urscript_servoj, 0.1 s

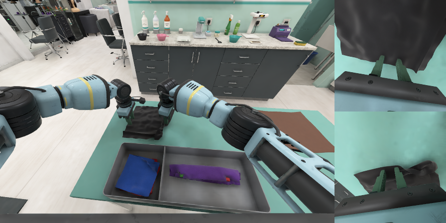R joints 97 -2 -79 48 -110 86 159, 602 -1 846, 2 1 -100, -94 34 -1, 25. L joints 111 25 -111 66 98 -69 -57, 610 202 835, 0 -1 -100, -99 12 0, 34. Torso joints 434. Base. Head 0 46. Camera 179 0 1346, 70 0 -72, 0 -100 0
servoj([1.6928, -0.0291, -1.3830, 0.8376, -1.9233, 1.5040, 2.7695]) # right
rq_move(197) # right
servoj([1.9452, 0.4328, -1.9316, 1.1452, 1.7082, -1.2101, -1.0008]) # left
rq_move(177) # left
set_torso([0.434])
set_base([0.000, 0.000, 0.0000])
set_head([-0.0008, 0.8007])

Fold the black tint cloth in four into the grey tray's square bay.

servoj([1.6931, -0.0298, -1.3830, 0.8360, -1.9231, 1.5040, 2.7684]) # right
servoj([1.9388, 0.4309, -1.9310, 1.1400, 1.7055, -1.2062, -1.0030]) # left
